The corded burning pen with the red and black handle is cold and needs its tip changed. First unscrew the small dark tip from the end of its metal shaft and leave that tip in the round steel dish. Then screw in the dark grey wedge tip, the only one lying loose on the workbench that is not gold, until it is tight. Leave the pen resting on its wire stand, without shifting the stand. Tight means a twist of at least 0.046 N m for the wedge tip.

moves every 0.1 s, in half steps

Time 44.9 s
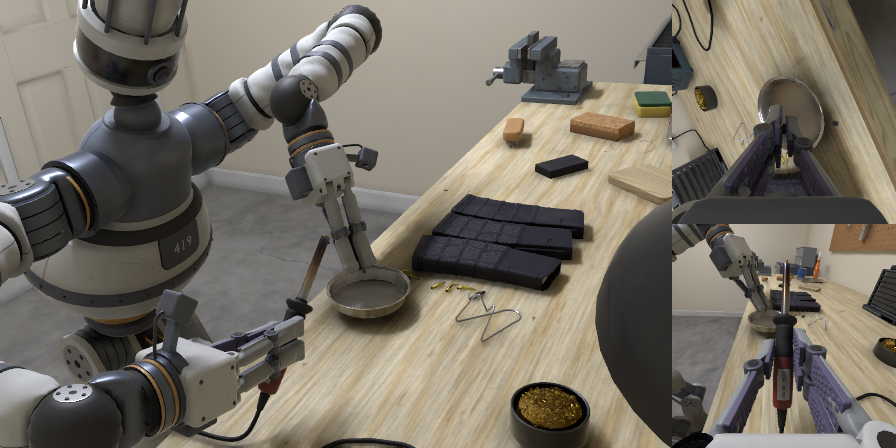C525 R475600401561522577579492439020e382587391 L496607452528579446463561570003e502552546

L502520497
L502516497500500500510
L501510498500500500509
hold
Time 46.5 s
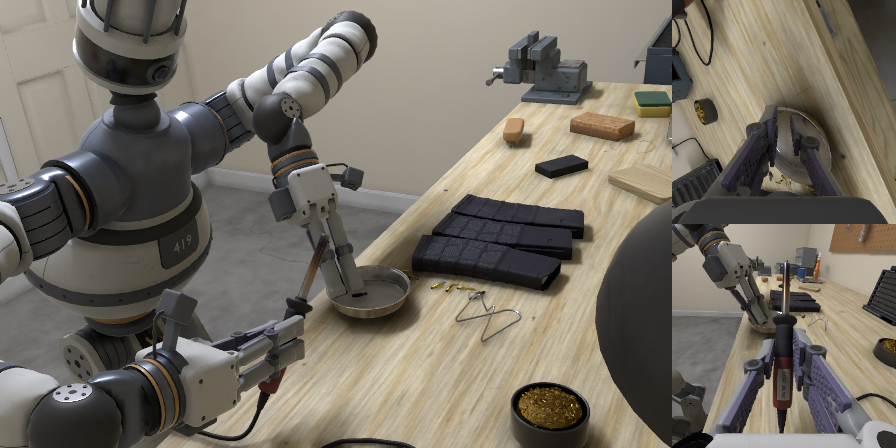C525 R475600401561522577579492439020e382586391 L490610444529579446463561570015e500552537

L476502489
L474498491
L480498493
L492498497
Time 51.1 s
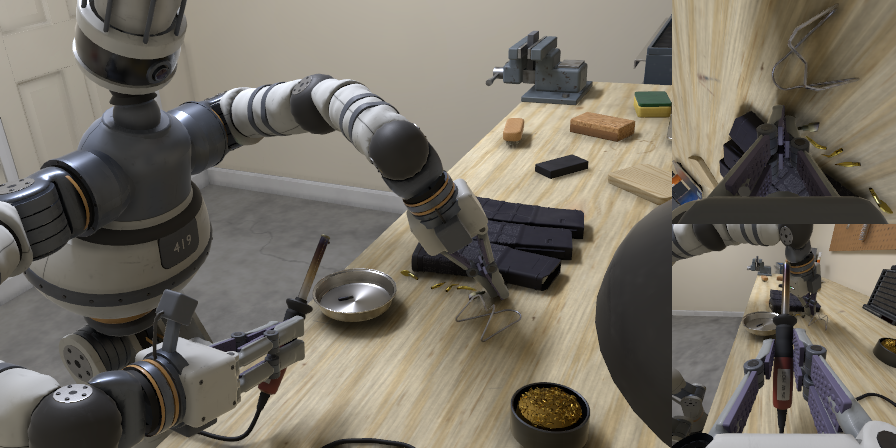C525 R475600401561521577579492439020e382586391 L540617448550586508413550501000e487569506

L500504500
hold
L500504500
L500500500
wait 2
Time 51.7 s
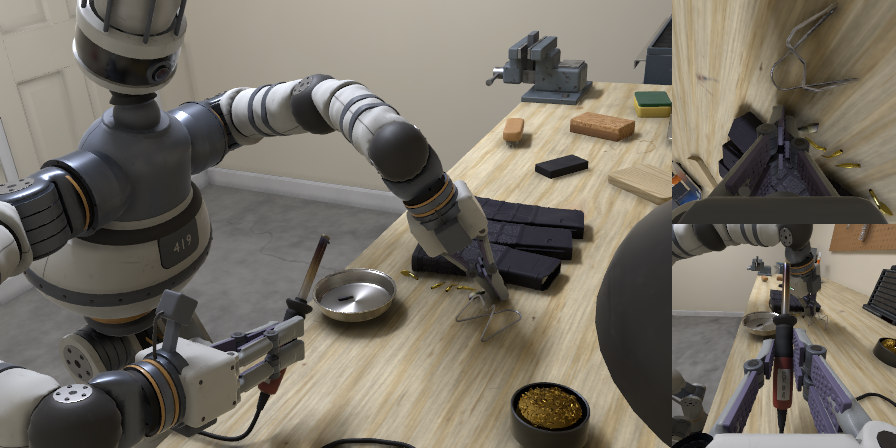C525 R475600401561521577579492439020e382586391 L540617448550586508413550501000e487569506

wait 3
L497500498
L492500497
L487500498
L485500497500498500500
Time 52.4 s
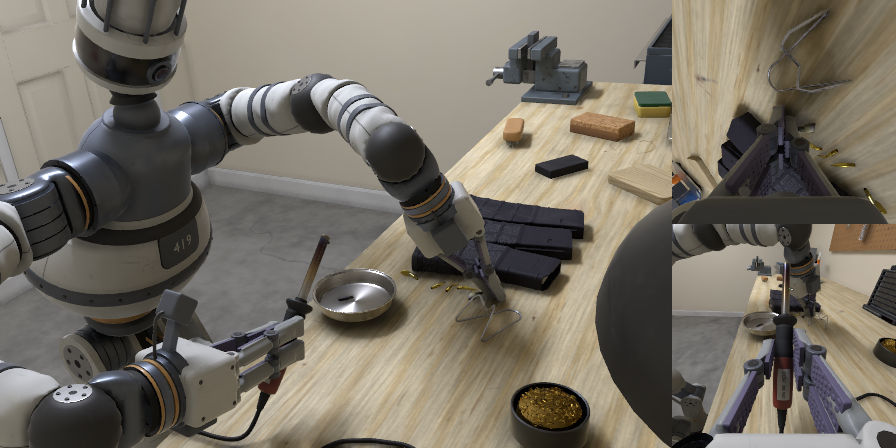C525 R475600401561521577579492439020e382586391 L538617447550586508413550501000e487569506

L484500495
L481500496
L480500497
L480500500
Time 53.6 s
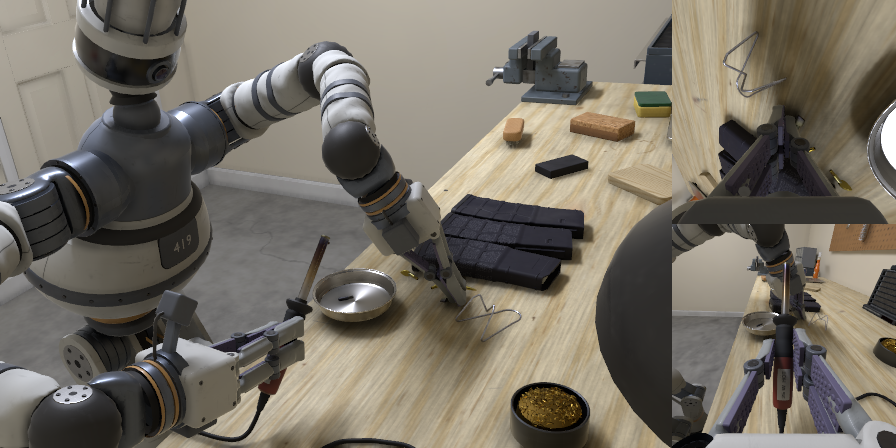C525 R475600401561521577579492439020e382586391 L527617446551586497416551518000e491558516

L479502505500530503500
L484500505500530503500
L482500507500528503500
L487498508500526500500
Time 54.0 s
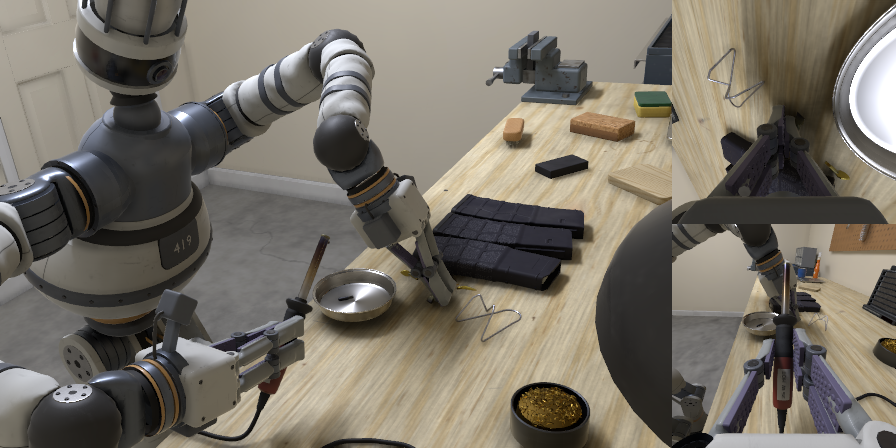C525 R475600401561521577579492439020e382586391 L522617448548586485423550539000e495556523

L495498504500516500500
L501496498502508501500
hold
hold
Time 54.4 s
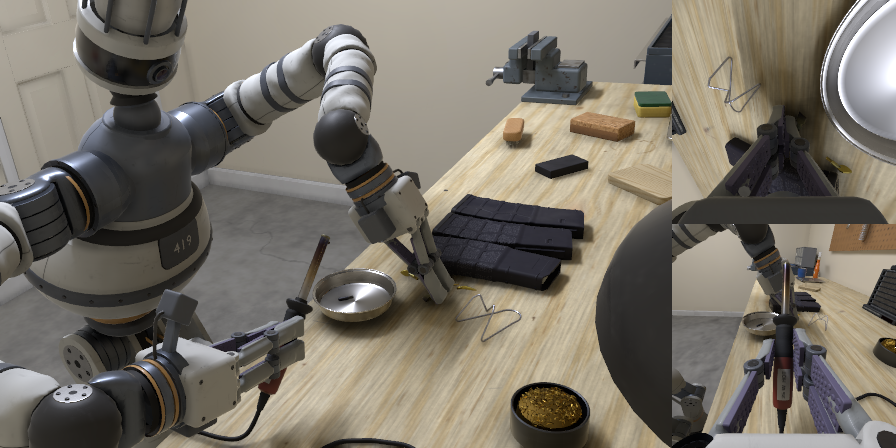C525 R475600401561521577579492439020e382586391 L522616448547586481426550545000e496555525

hold
L499492502500502503516
L495484504504504508500
L492476504511510516500
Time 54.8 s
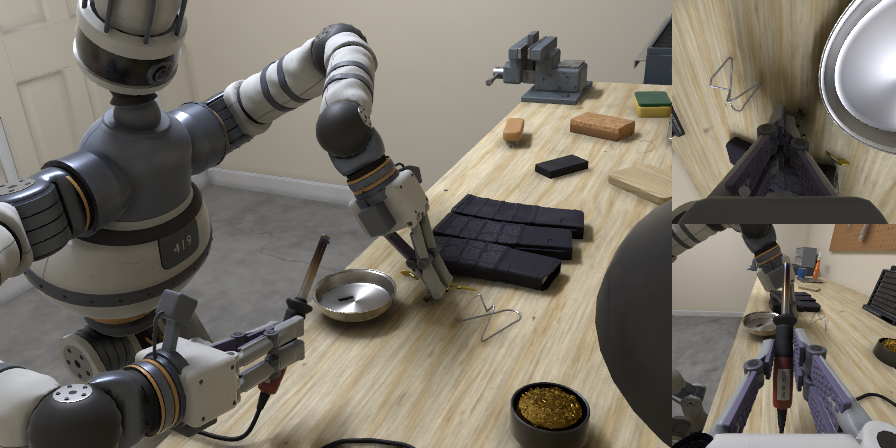C525 R475600401561521577579492439020e382586391 L521614448543589482425546548000e496555526

L488472503518514526500
L487480500522520534500
L488492496523522539500
L489506492521522538500
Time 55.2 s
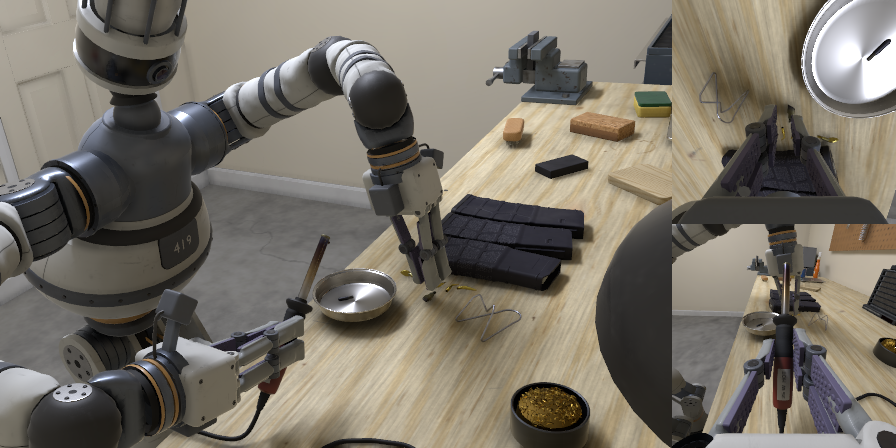C525 R475600401561522576579492439020e382586391 L518610448517598493425518564016e494558520

L490516487519522534500
L491518488514516525500
L493514492507510515500
L497508498504504505500
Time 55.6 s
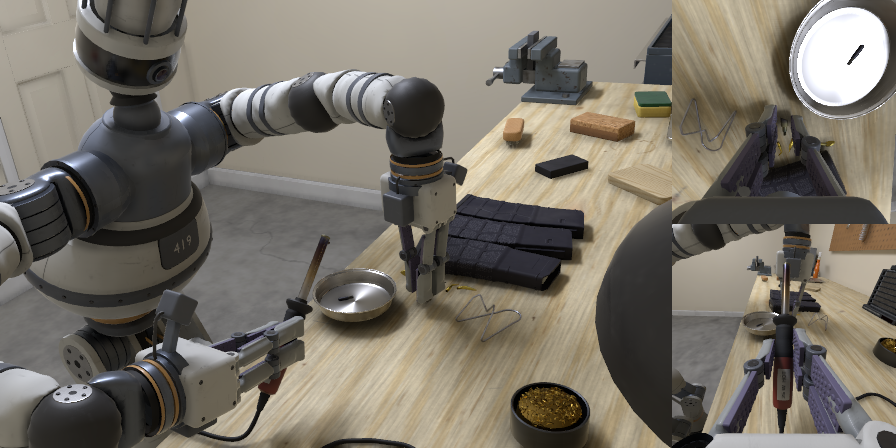C525 R475600400561522577579492439020e382586391 L517613446500600499431501572016e486568506

hold
hold
hold
L501506498500496500500
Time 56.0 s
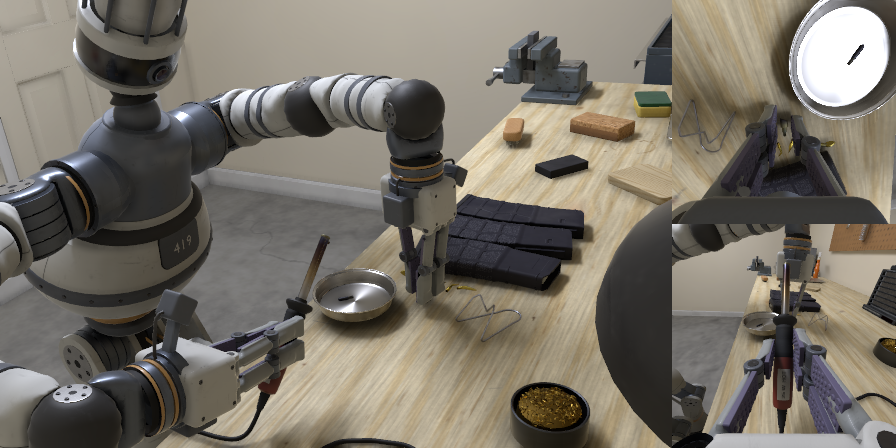C525 R475600401561521577579492439020e382586391 L517614446500600500431500572016e484569504

L501514498500492500500
L500518500500492500500
L500514500
L500510500
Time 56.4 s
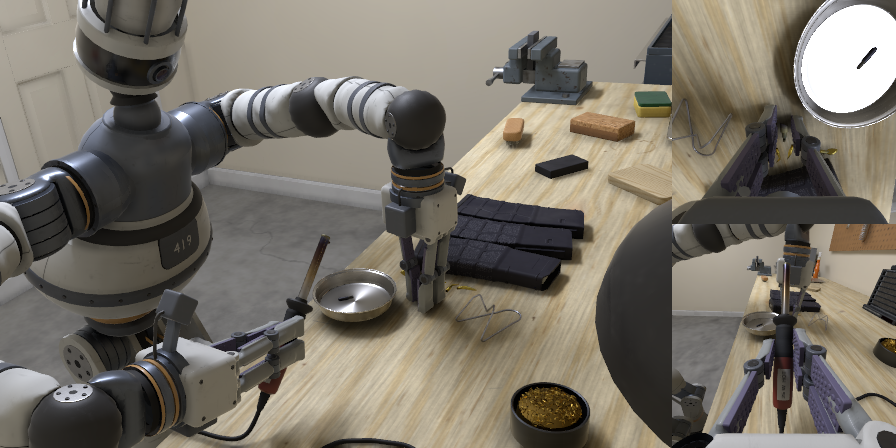C525 R475600401561522577579492439020e382586391 L517617446500600500428500569016e486570505

L500508500
hold
hold
L500504500500500500492
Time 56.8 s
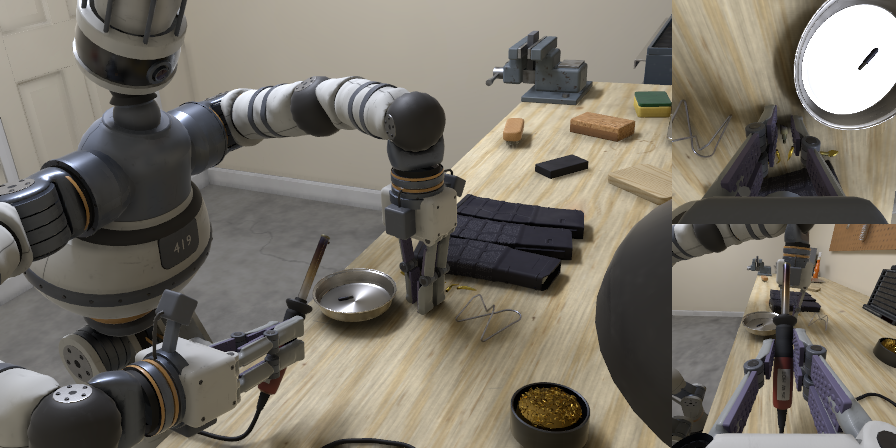C525 R475600401561521577579492439020e382586391 L517617446500600500428500569016e487570506

hold
hold
hold
L503504500500500500497
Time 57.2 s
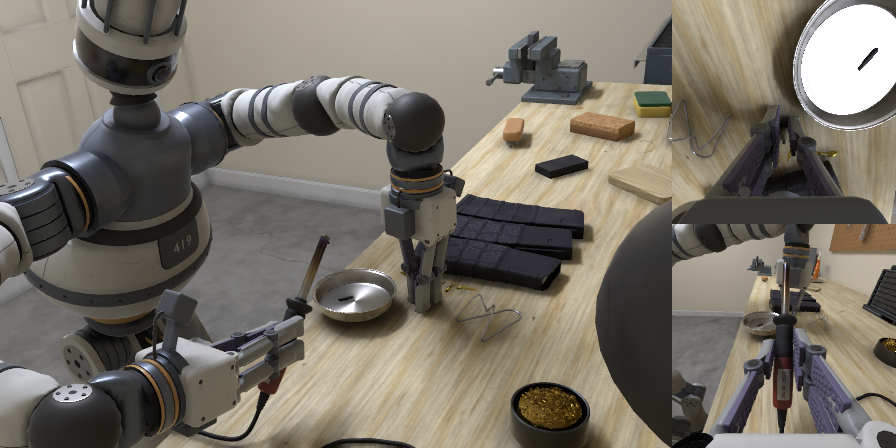C525 R475600401561521577579492439020e382586391 L516617446500600500428500569009e487570506

hold
L501504498500500500497
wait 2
L500498500
L499490502
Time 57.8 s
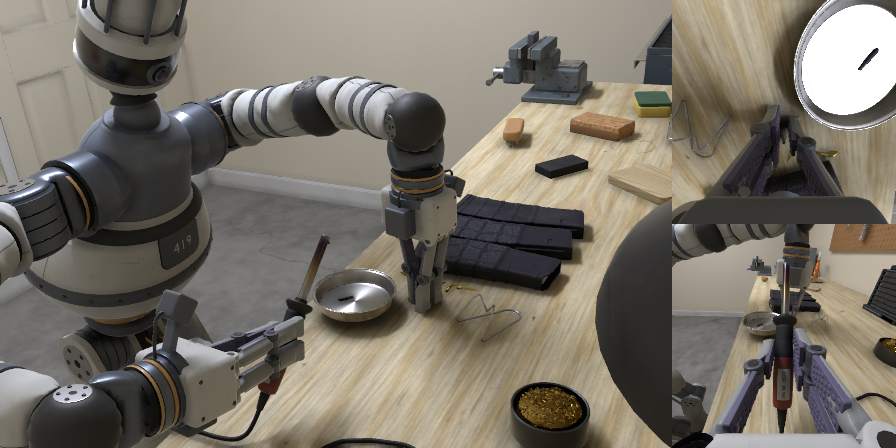C525 R475600401561521577579492439020e382587391 L516617446500600500428500569009e487570506

L496472509501496498500
L491456516501490496500
L491450523500474493500e519460539
L491452528498458489500e524458542
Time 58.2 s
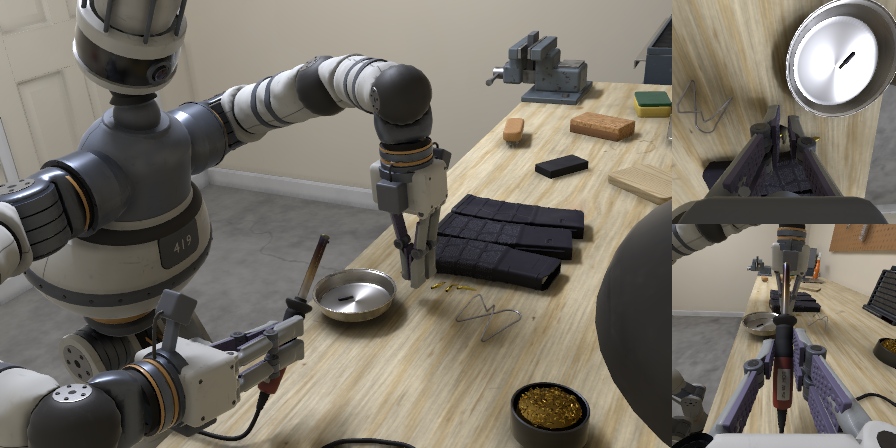C525 R475600401561521577579492439020e382586391 L515610449503600500422502562009e489564511

L497456530497442483500
L502462531498430479500
L506470532495424479500
L507466530491424476500
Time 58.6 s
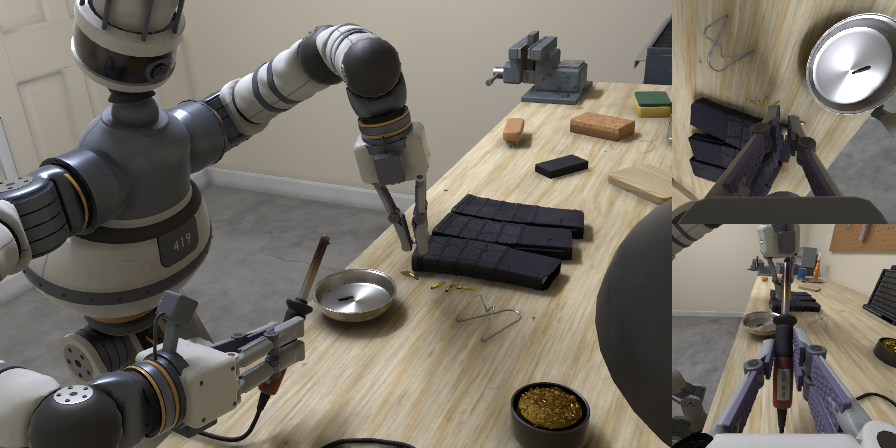C525 R475600400561521577579492439020e382586392 L516600456520598503403519512009e491554519

R502498504 L507466530488426476500
R504500511500502500500 L506466532485426477500e491464523
R513500522500504500500 L507466530482428474500e488466526
R523500537500506500500 L506466532480428473500e484464525
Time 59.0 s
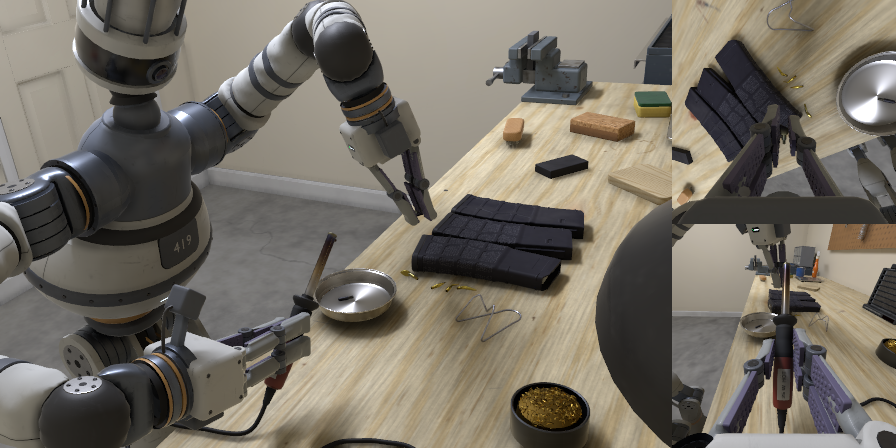C525 R477600404562522575578493438020e381586391 L517593463536593506416535459009e489546526

R527496547500506500500 L506462529477430473500e479464522
R530500554500506500500 L506466529475432474500e479466522
R533502557501506498500 L508468526470434473500e480470517
R534500558501508498500 L510462520469436472500
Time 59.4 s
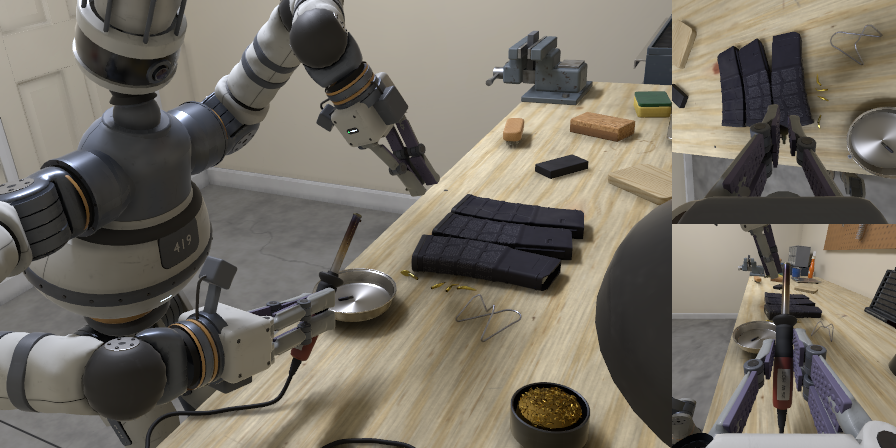C525 R483600414565522573576492435020e381586391 L518587468549587509449536422009e485538530

R533502557500508500500 L510460510466438472500
R532500558500508500500 L512458501463438470500
R532500558500508500500 L512456497460440470500
R534500558501508498500 L514456495457440468500e471488486
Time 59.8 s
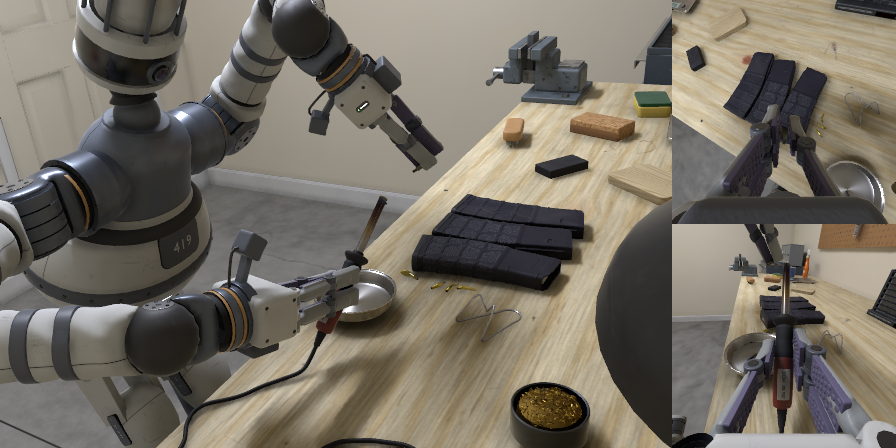C525 R491600428569522569571492430020e383585391 L521577469563577512501514401009e478533530

R533500557501508498500 L514456495455444467500
R531502555500506500500 L512458494454446468500
R531500555500506500500 L508468493457454471500e485498487
R529500551500506500500 L501484488465464477500e495506486
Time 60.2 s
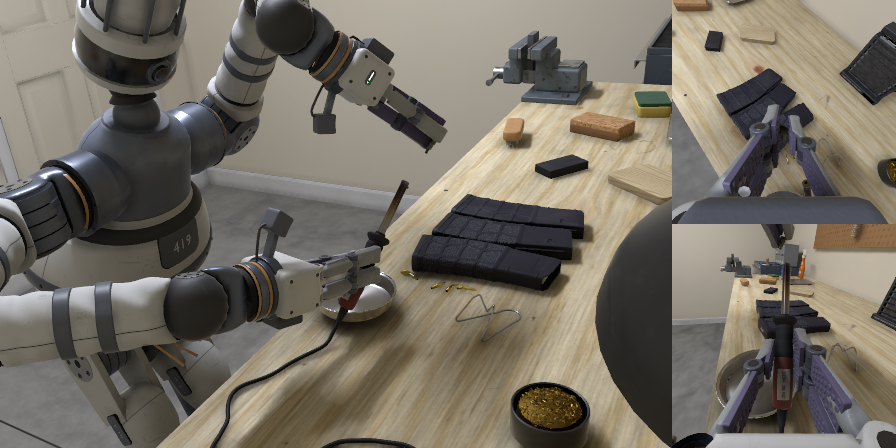C525 R497600438572522566568492428020e388584392 L523569468573567514534483408009e473532527

R523502539500506500500 L493504485477478483500e495508484
R514500525 L486516482489490492500
R507500515501502498500 L485518487
L490512490
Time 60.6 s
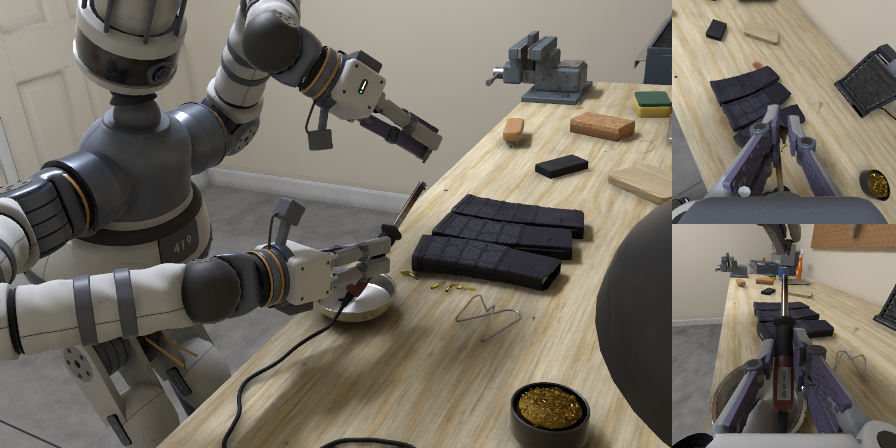C525 R500600444574522563566492425020e392582392 L521572464577563515542470414009e471533523

L495508496500500500500
hold
hold
hold
R500496500 L503498502498500503500
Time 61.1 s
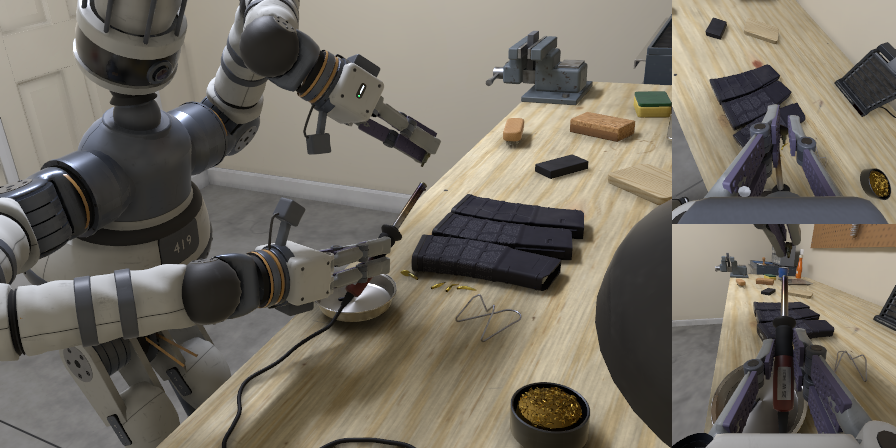C525 R500600444574522564566492426020e392582392 L520572464577562515542470414009e471533523

R502490501 L504498505495500506500
R502484501 L507498510490500510500
R500482500 L509498512488498513500
R500480500 L510498513487498515500
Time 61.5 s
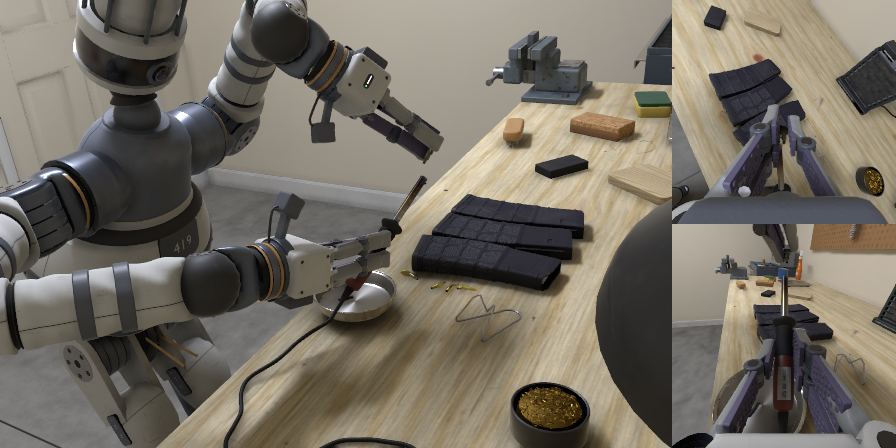C525 R500598444574521564566492425020e392581392 L521572466573567512544468416009e474532526

R500482500 L509498512488500513500
R500484500 L507498510490500510500
R500488500 L506498509492500507500
R500492500
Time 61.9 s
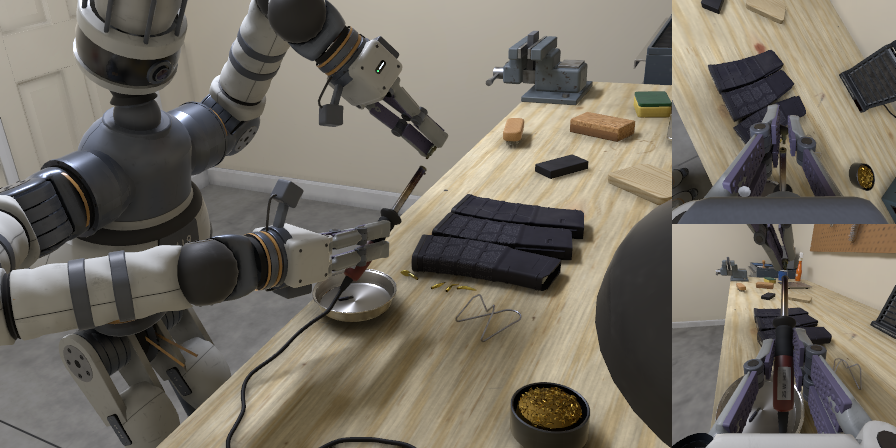C525 R500595444574521564566492425020e392579392 L523572468567574506547465419009e477532531

hold
hold
hold
L500502500495504496500e515502516
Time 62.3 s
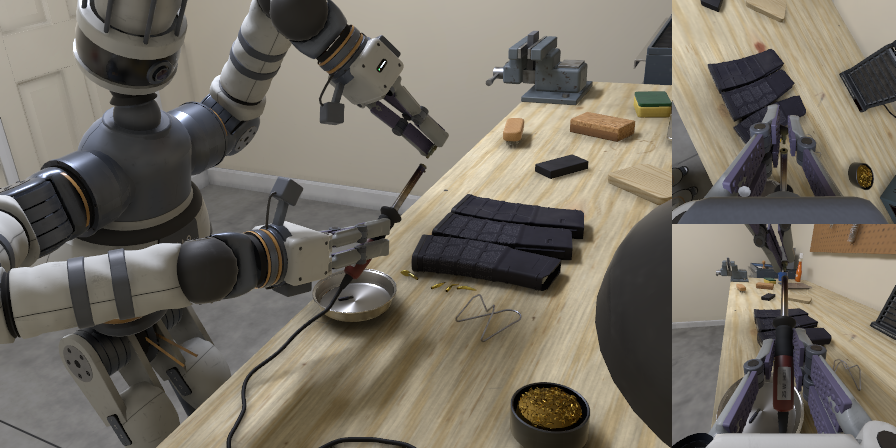C525 R500594444574521564566492425020e392579392 L523571468567574505547464419009e477531532

L499504502490508490500e526502532
L499504502483514485500e530500547
L499504502480518480500e531502555
L499504502478520479500e532506558
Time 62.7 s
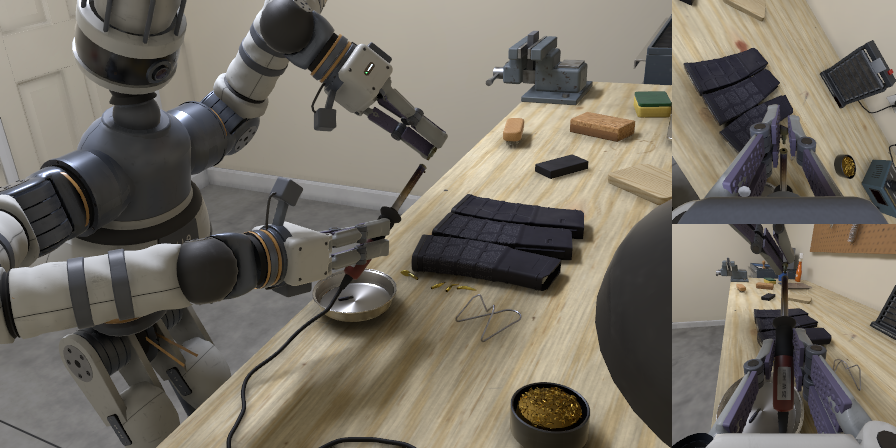C525 R500594444574521564566492425020e392579392 L523572468575565489533449420009e483532541

L497504500478522479500e535512553
L497504500478522479500e542522551
L496504502477522478500e547534547
L498508503478520479500e551546542
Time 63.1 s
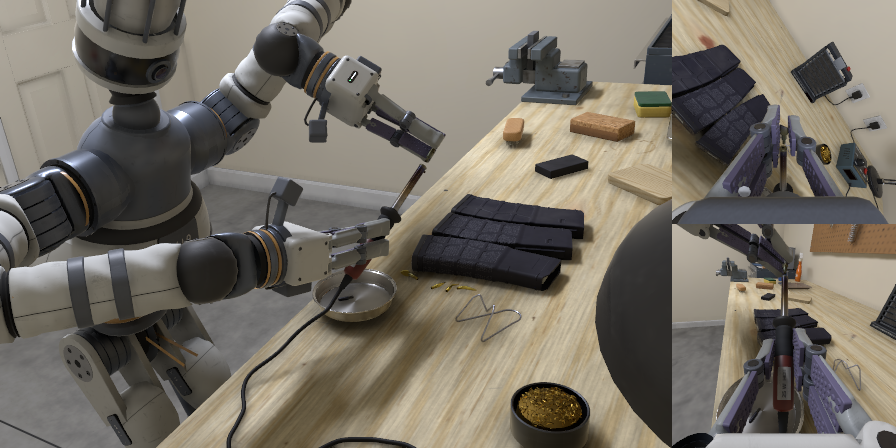C525 R500594444574521563566492425020e392579392 L522573469581549467511433427009e491536552

L499504502478520479500e548550536
L499502502481516481500e539542529
L497502500487512488500
R500502500502500501500
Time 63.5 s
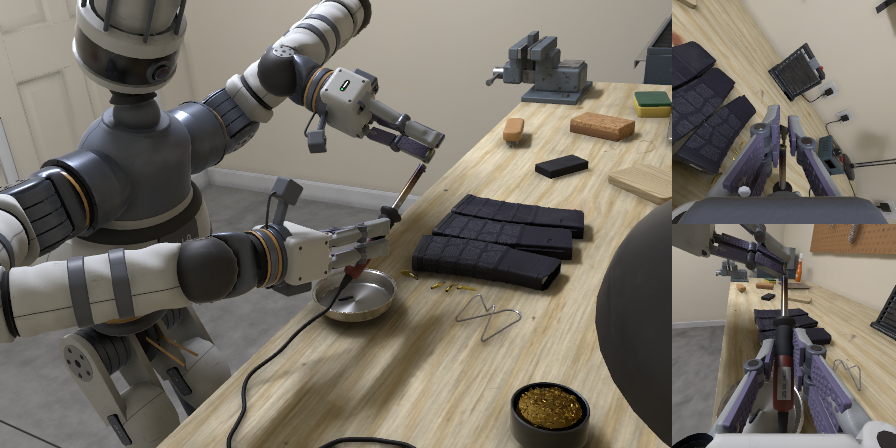C525 R500594444574521564566492425020e392578392 L522574469581535454496424435009e499544558

L500502500498502499500
hold
hold
L501502498
